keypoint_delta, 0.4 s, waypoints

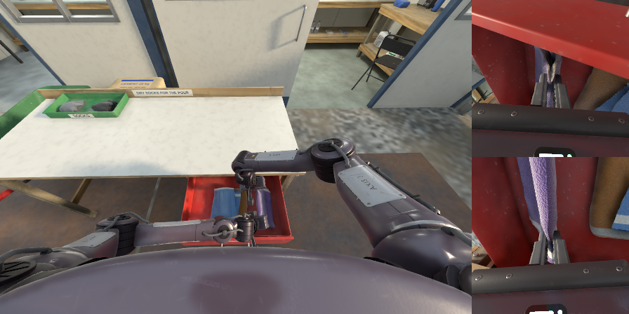R 110 748 334, 34 92 18, -94 35 0, 8. L 110 750 183, 41 84 35, -90 44 0, 8. Base. Head 0 54. Camera 1506, 0 81 58, 100 0 0

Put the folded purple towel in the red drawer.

R489505501500501499508498499 L491506500504497500496501500 B500500500
